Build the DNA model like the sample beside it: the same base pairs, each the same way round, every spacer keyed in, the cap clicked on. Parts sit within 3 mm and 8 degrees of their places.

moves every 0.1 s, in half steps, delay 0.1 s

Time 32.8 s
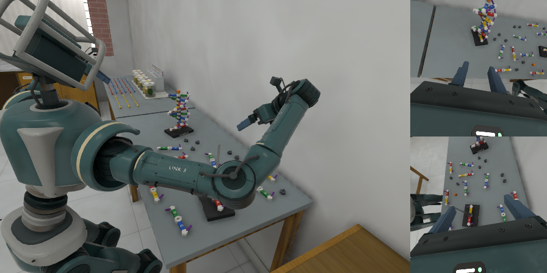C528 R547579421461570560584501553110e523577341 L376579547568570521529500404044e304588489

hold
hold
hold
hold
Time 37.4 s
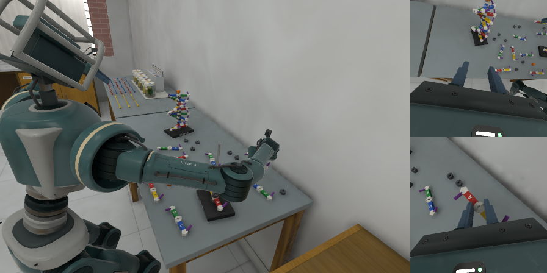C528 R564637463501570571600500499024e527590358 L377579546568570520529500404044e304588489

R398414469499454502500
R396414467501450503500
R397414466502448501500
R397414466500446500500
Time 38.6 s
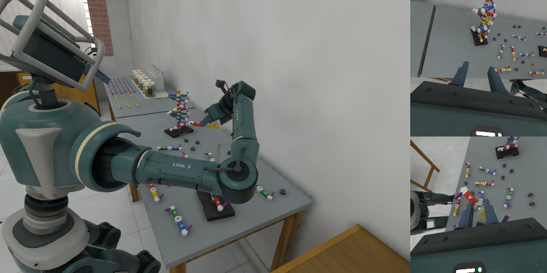C528 R504586443448570549569501572024e525579349 L377579546568570520529500404044e304588489

R485488494500496500500
hold
hold
hold
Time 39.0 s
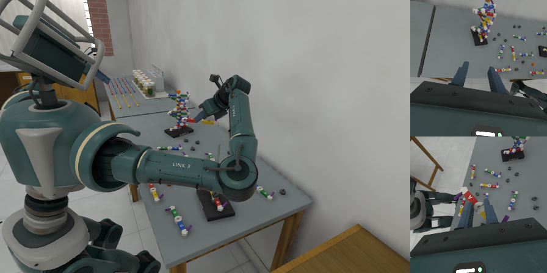C528 R502584442447570548567501574024e525578349 L377579546568570520529500404044e304588489

B501500496
B504502486
B508504473
B512505458
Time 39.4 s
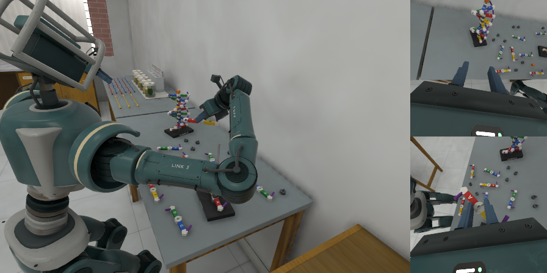C528 R504584439449570550570501571024e524578345 L383579549569570518525500403044e308588495

B516506446
B519507437
B521508431
B521509428
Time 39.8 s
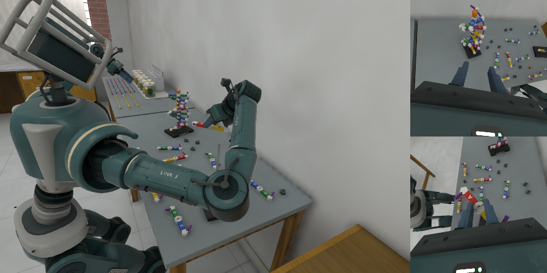C528 R513584427459570558582501557024e516578331 L415579556571571505507500400044e331588517

B521509428
R500498500 B520508430
B519507437
B516506446
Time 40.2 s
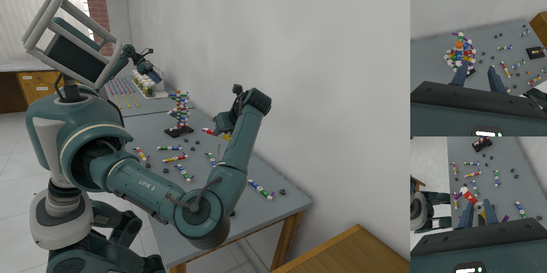C528 R521584411472570566592501539024e504578316 L451579558570571490486500401044e361588537

B512505458
B508503472
B504501487
hold
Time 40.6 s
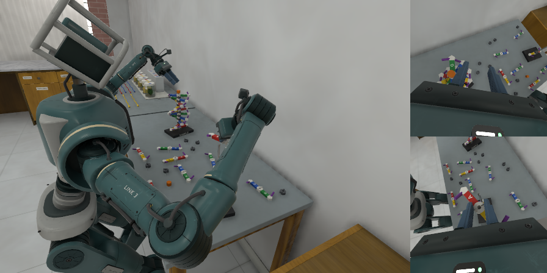C528 R524584403478570568595501530024e497578311 L468579556569571484477500403044e376588543

hold
hold
hold
R495504521500496500500
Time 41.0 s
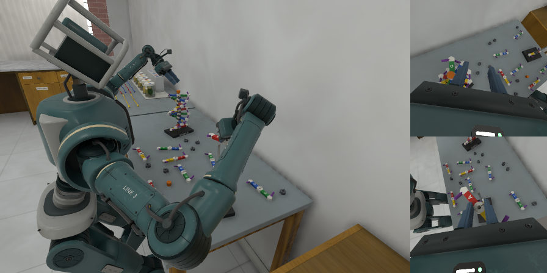C528 R523584403478570568595501530024e497578311 L467579556569570484477500403044e376588543

R488508543500494500500
R484518559500492500500
R482524561502490501500
R486528541502492501500
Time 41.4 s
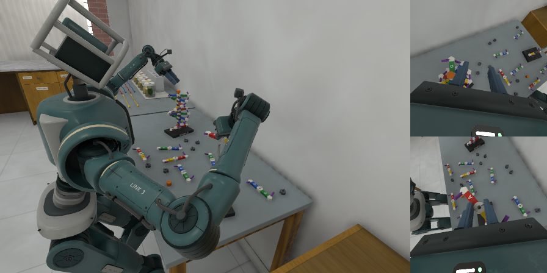C528 R521587412474570567594501535024e501579315 L467579556569571484477500403044e376588543

R494528520500496500500
R498526503500498500500
R500526500
R501542498
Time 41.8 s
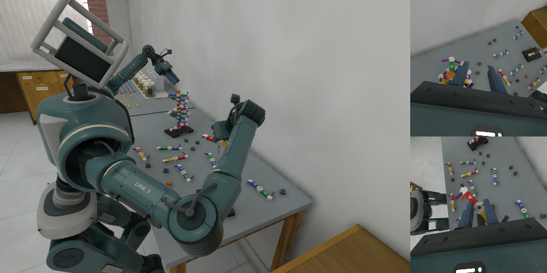C528 R519593416472570566592501538024e503581318 L467579556569570484477500403044e376588543

R501562498
R500578500
R500586500
R500590500
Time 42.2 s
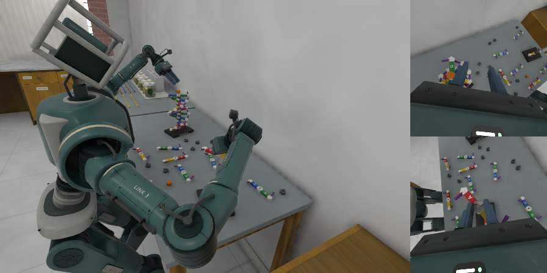C528 R519607416472570566592501538024e502584316 L467579556569570484477500403044e376588543

R500592500e491514492
R502590501
R502590501
R502592501
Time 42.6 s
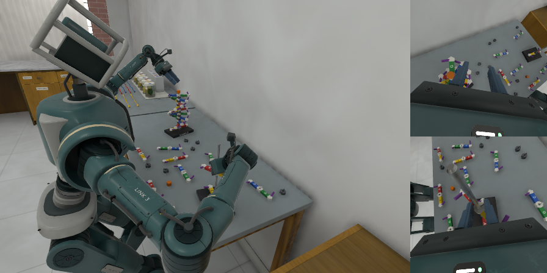C528 R519629416472570566592501538024e500589314 L467579556569570484477500403044e376587543

R500588500
R500576500
R500558500
R500540500
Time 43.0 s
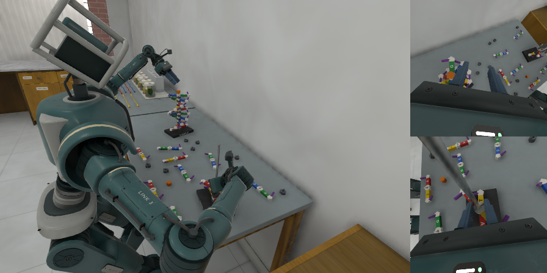C528 R518645416472570566592501538024e500594315 L467579556569571484477500403044e376587543

R500524500
hold
hold
hold
R500502500500500500520
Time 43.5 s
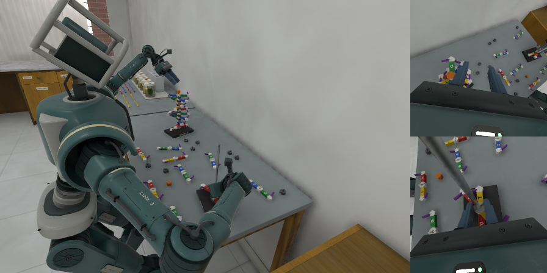C528 R518648416472570566592501538024e500595315 L467579556569570484477500403044e376587543

hold
hold
R500500500
R505492493
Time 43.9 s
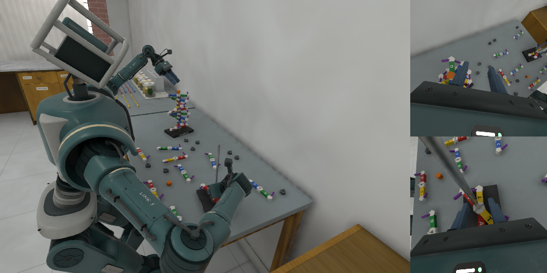C528 R518648416472570566592501538044e500595315 L467579556569571484477500403044e376587543

R511478481
R527462465500504500500
R546450454500512500500
R564450457500520500500
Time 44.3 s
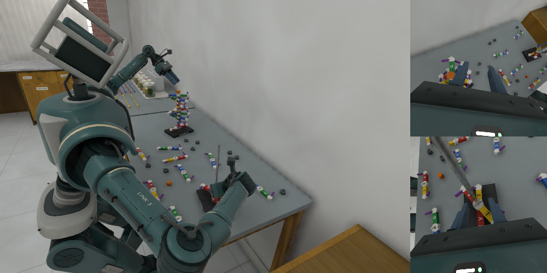C528 R523643411473570567593501536044e497592311 L467579556569570484477500403044e376587543

R573460468500526500500
R581476488500532500500
R588490507500538500500
R589502522500544500500e521502522
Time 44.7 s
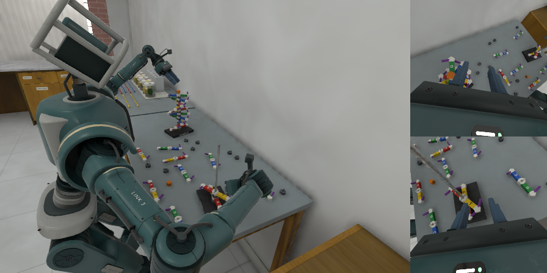C528 R539635406488570571599501515044e497591312 L467579556569570484477500403044e376587543

R582508530500550500500e521498522
R575512532498550499500
R572516533498552499500
R569518533500552500500
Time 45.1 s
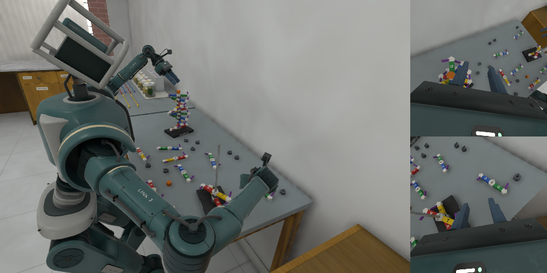C528 R557637412514570570598501480044e503591318 L467579556569571484477500403044e376588543

R565518535500550500500
R568520539500550500500
R574522544499552497500
R584526548499550497500
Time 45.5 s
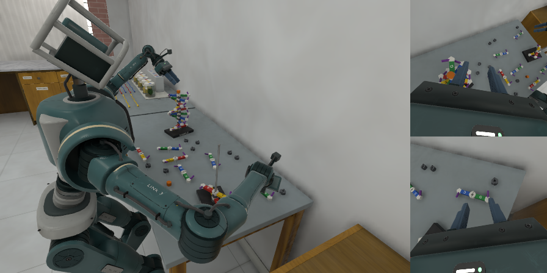C528 R570641419535571561586501449044e507592325 L467579556569571484477500403044e376588543

R592532554500546500500
R590538552500538500500
R574542544498528499500
R550538530498516499500
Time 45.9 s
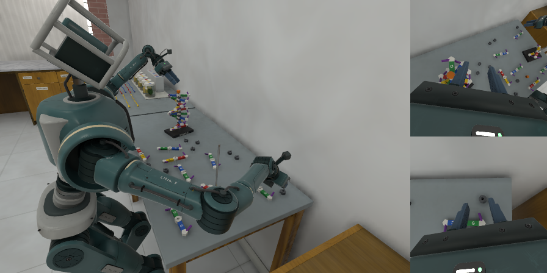C528 R591649431555570545563500422044e516598350 L468579556569571484477500403044e376588543

R527534516
R511524505
R502512501
hold
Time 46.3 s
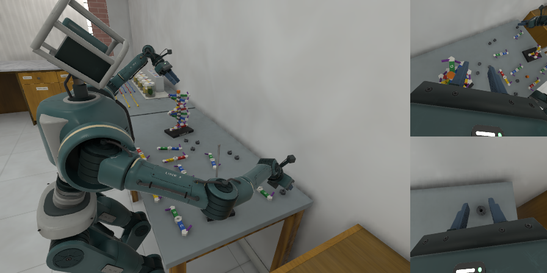C528 R596654434558570542559499419044e516601356 L467579556569571484477500403044e376588543

hold
R500502500
R500510500500502500500
R498526499500504500500
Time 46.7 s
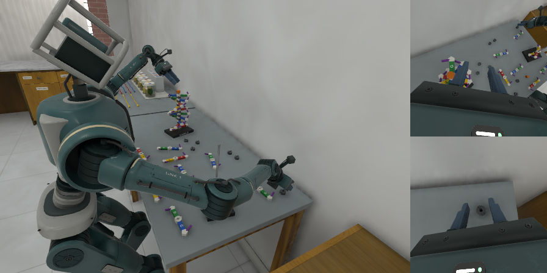C528 R596655434558570542559499419044e516601356 L467579556569570484477500403044e376588543

R498536499
R500536500
R500524500500500500470
R499510502
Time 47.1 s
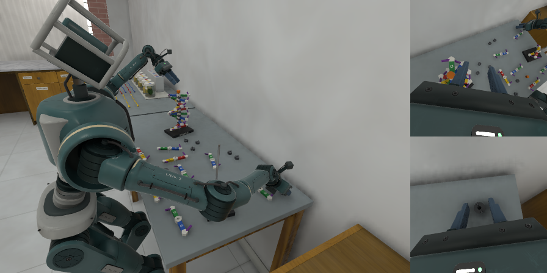C528 R596662434558570541558499419044e516604358 L467579556569571484477500403044e376588543

hold
hold
hold
hold
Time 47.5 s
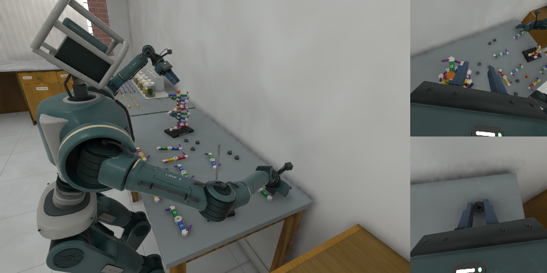C528 R596662434558570541558499419024e515604358 L467579556569570484477500403044e376588543

R498490499
R497472498
R484448491e502470465
R464428482500496500500e501460442
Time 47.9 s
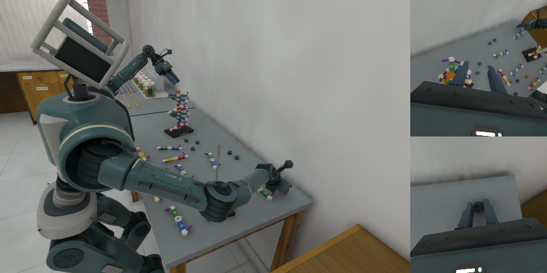C528 R594657434558570541558499418024e516601355 L468579556569570484477500403044e376588543

R445418474500490500500
R432414468500486500500
R423414464500482500500
R418416463501478503500
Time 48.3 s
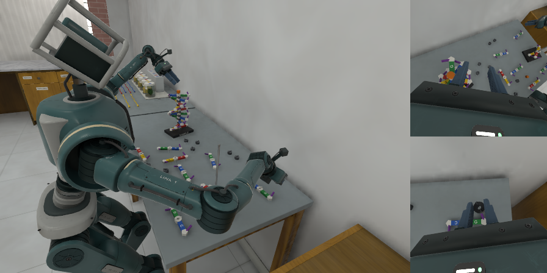C528 R583641428556570545564499423024e515595342 L467579556569570484477500403044e376588543

R415418461501472503500
R414418463500468500500
R412420462500466500500
R412418462499466502500
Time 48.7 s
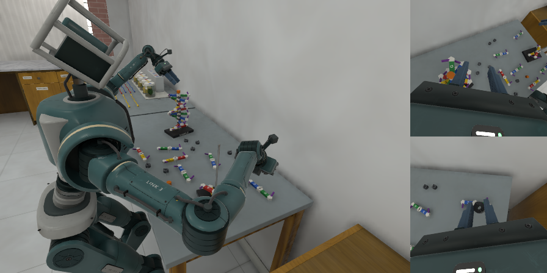C528 R562621418543570557580500440024e505586320 L467579556569570484477500403044e376588543

R412418462499468502500
R412420462500470500500
R414418460502472501500
R417420462502478501500
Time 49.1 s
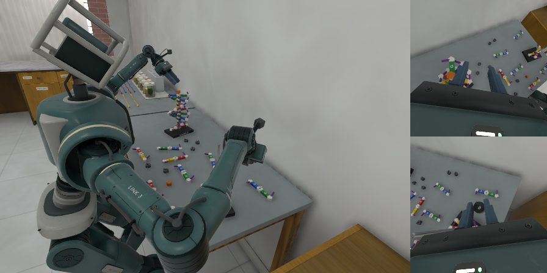C528 R546605411532570564590500456024e498582311 L467579556569570484477500403044e376588543

R425428465500482500500
R436440470499486502500
R451454479
R467468485500494500500
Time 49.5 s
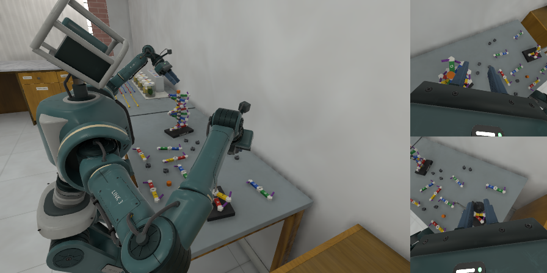C528 R531591403524570567594500466024e489579303 L467579556569570484477500403044e376588543

R481482492
R492492497
hold
hold
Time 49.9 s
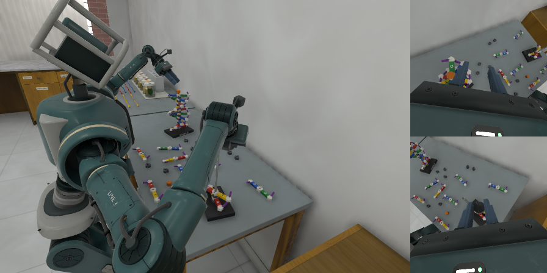C528 R527588402522570567595500468024e487578302 L467579556569570484477500403044e376588543

R492500519
R483500542502502501500
R474502560e536490532
R470504564500502500500e541486536
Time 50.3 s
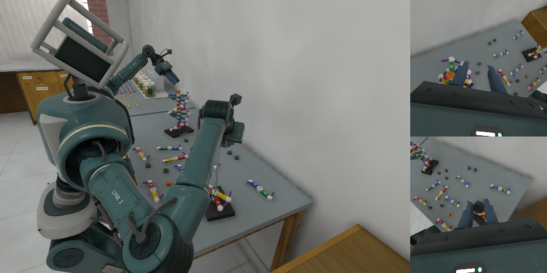C528 R524588410522570568595501468024e492577306 L467579556569571484477500403044e376588543

R477512547
R488522528500502500500
R495526511
R499526502
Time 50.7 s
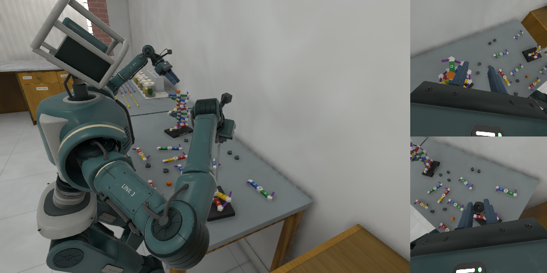C528 R520592417524570567594501466024e497577310 L467579556569570484477500403044e376588543

R500536500
R500550500
R502580501
R502584501
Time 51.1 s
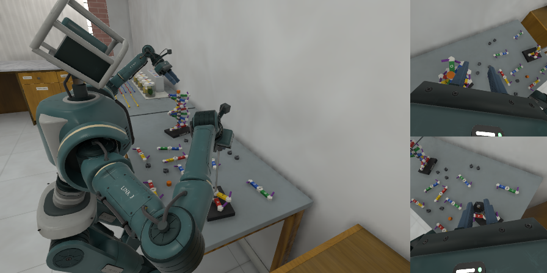C528 R520600416523570567594501466024e495579308 L467579556569570484477500403044e376588543

R502590501
R502590501
R502590501
R500590500
